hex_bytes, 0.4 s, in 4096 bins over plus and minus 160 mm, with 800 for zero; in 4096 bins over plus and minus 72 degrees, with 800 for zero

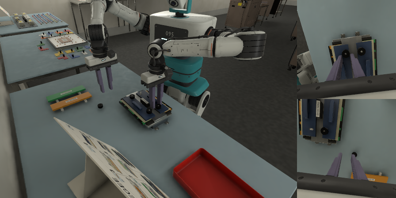R -203 445 703, 1 100 0, -80 1 -60, 32. L 34 486 634, 1 100 0, -80 0 -60, 29. Base. Camera 1404, 0 59 81, 100 0 0

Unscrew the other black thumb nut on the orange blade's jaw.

800800800800800800C0999A82F7F9800800800C7B800800800
